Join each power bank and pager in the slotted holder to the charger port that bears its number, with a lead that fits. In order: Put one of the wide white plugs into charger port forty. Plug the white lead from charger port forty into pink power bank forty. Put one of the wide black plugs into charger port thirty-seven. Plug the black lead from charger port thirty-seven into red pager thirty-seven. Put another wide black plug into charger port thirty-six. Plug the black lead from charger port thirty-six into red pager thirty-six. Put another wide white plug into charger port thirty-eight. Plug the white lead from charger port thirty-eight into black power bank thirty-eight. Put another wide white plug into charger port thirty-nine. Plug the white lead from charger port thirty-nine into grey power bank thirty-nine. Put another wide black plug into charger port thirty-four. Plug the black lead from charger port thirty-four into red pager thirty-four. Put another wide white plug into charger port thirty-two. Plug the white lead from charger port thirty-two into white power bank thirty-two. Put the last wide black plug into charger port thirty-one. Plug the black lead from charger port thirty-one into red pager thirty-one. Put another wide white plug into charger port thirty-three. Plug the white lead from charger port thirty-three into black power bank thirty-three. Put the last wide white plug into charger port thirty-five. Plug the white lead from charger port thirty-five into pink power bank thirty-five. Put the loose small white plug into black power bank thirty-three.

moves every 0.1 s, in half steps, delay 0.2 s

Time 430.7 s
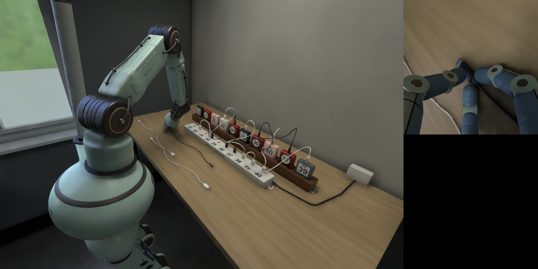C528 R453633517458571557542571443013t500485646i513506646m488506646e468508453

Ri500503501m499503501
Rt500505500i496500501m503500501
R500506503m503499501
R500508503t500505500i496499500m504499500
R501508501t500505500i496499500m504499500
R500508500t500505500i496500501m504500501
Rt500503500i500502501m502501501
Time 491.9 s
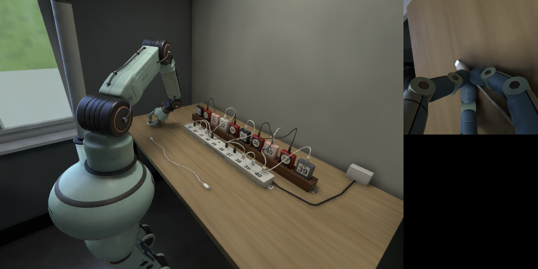C528 R427634529433571522567571479001t500491647i508501646m492501646e457520465

Rm507500500
Rm507500499
Rt500510496i490498496m509499495
hold
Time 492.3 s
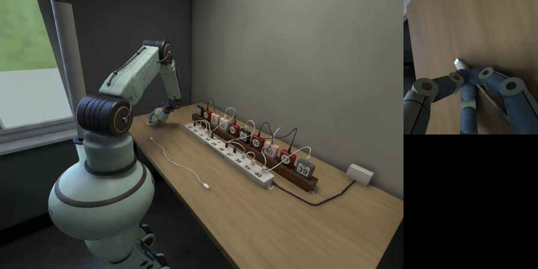C528 R427634529433571522567571479000t500490648i508500646m494499647e457520465

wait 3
R497506500
R497500500
R497492500
R499484499
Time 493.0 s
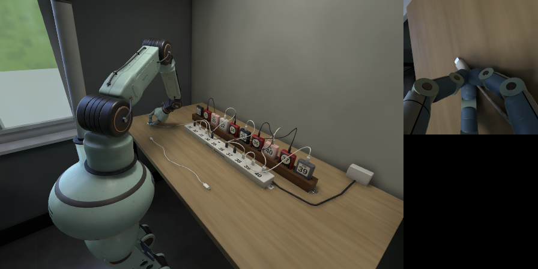C528 R427634529433571522567571479000t500491648i507501647m494501647e457520465

R500476500
R500466500
R501458501
R500452500
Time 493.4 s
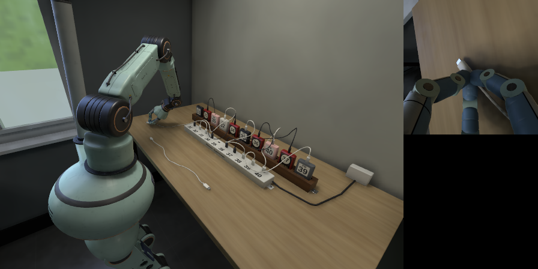C528 R426630529433571522567571478000t500492648i506503647m494502647e456518464

R500452500
R500468500499500501500
hold
hold
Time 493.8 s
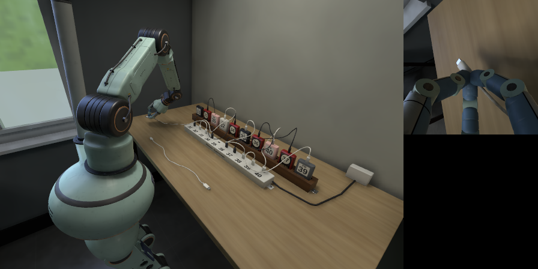C528 R426620529433571522567571478000t500492648i506503647m494502647e455510460

R500500500
R501496499500498497500
R507480496503492486500
R514464491505486474500
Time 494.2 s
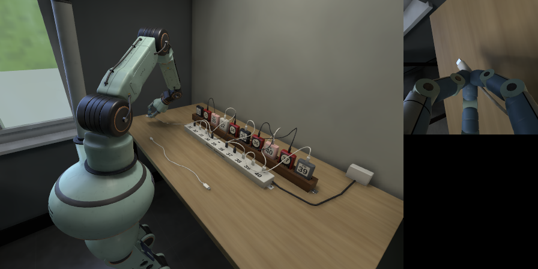C528 R427620529433571521568570478000t500492648i506503647m494502647e455510460

R518454490504484467500
R517454491504484467500
R517454491504484467500
R520456491505484466500
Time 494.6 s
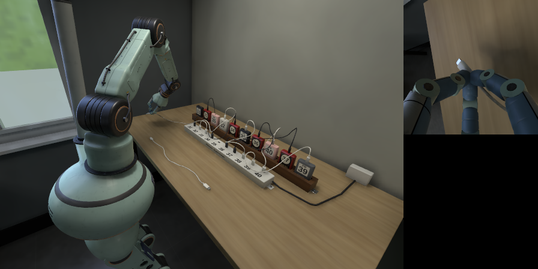C528 R430611527447583518583555489000t500492648i506503647m494503647e451500454

R521456493505484466500
R523456494504484467500
R525458497504484467500
R528460500504484467500
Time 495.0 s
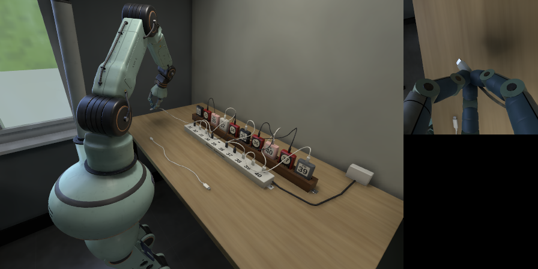C528 R436602525467593516594533501000t500492648i506503647m494503647e446491447

R533460501505484466500
R537460502505484466500
R540464505504484467500
R543466508502484466500
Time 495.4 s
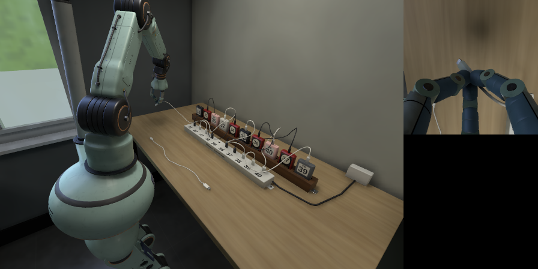C528 R442594525486598517599512512000t500492648i506503647m494503647e443487442

R547466512504484465500
R548468514505484466500
R550470512505484466500
R552472512504484467500
